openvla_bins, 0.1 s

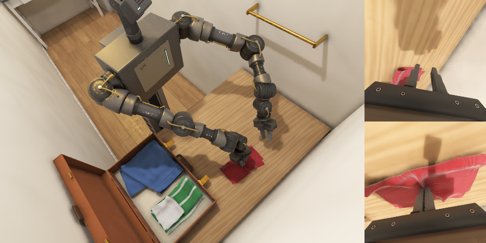R 341 240 1118, 31 69 65, 83 -53 16, 2. L 473 91 1098, 31 84 45, 58 21 -79, 29. Base. Camera 1927, -14 -48 -87

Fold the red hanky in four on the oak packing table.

128 127 127 128 128 128 1 128 128 128 128 128 128 67 128 128 128
